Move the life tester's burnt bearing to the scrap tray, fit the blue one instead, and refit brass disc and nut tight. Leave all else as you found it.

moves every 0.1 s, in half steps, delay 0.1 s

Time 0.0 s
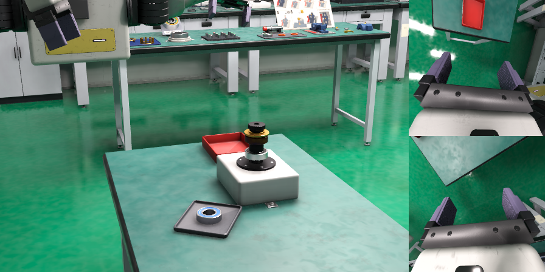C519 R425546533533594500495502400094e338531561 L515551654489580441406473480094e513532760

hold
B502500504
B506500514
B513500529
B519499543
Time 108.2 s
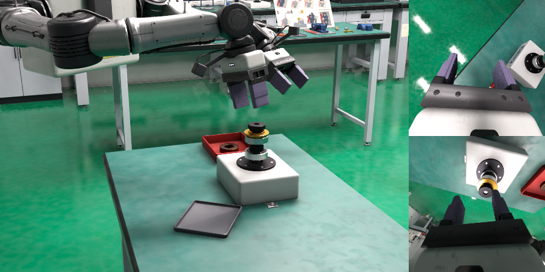C519 R521580527525595484442528576056e428543521 L556587592560560447434500425072e542570697

R479482474479476486500
R478484472479476486500
R478484472477478486500
R478486472477478488500
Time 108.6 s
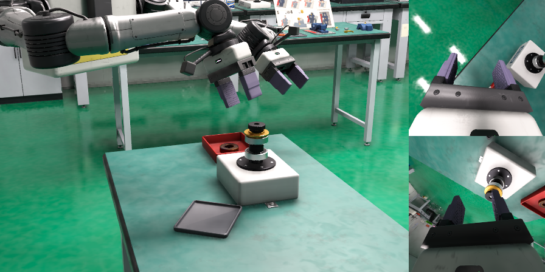C519 R517576521540588474434547558056e418542515 L556586592560560447434500425072e542570697

R478488472475478488500
R476488472475480488500
R476490472475482488500
R476492472473482489500
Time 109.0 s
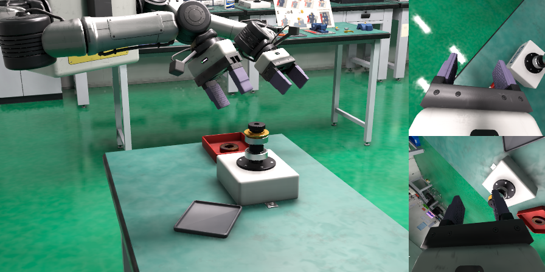C519 R512573515552578466431562537056e407542510 L556586592560560447434500425072e542570697

R477494474473482489500
R479494476476484490500
R484496481482490493500
R491498487489494496500
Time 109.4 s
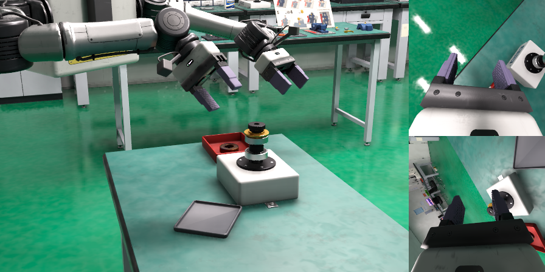C519 R507572510562567459433572516056e399543507 L556587592560560447434500425072e542570697

R497498494494496499500
hold
hold
hold
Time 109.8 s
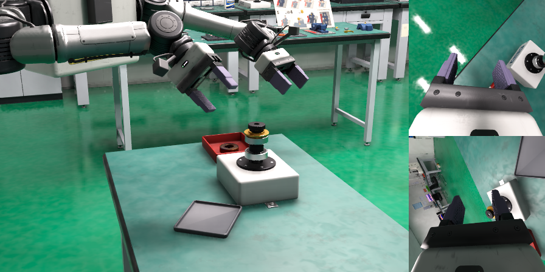C519 R506572508564564458433574511056e398543507 L556586592560560447434500425072e542570697

hold
R500500500
hold
hold
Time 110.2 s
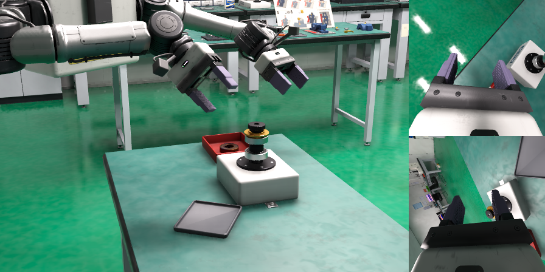C519 R506572508564564458433574512056e398543507 L556586592560560447434500425072e542570697

hold
hold
hold
hold
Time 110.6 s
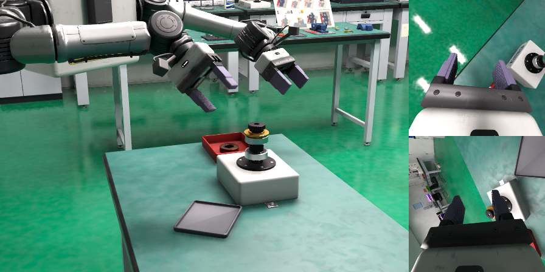C519 R506572508564564458433574512056e398543507 L556586592560560447434500425072e542570697

done
